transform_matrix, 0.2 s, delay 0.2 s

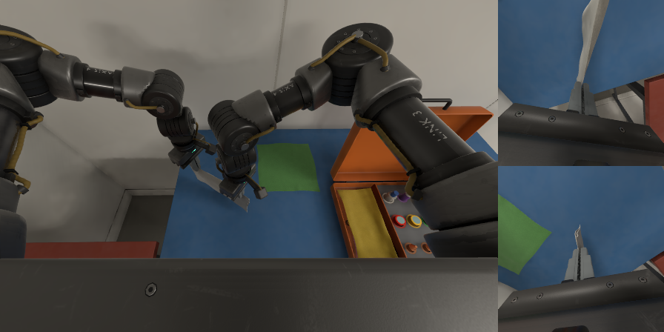R 366 29 152, 0 0 -100, -84 55 0, 2. L 466 182 151, -1 0 -100, -84 55 0, 2. Base. Head 0 57. Camera 120 0 694, 54 0 -84, 0 -100 0
right matrix: -0.547 -0.837 -0.001 0.366 -0.837 0.547 0.002 0.029 -0.001 0.002 -1.000 0.152; gripper: 0.002
left matrix: -0.547 -0.837 -0.006 0.466 -0.837 0.547 -0.002 0.182 0.005 0.003 -1.000 0.151; gripper: 0.002
base: 0.000 0.000 0.000
head: -0.002 1.000

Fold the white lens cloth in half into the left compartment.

right matrix: -0.548 -0.836 -0.001 0.366 -0.836 0.548 0.002 0.029 -0.001 0.002 -1.000 0.152; gripper: 0.000
left matrix: -0.547 -0.837 -0.005 0.466 -0.837 0.547 -0.001 0.182 0.004 0.003 -1.000 0.152; gripper: 0.000
base: 0.000 0.000 -0.207
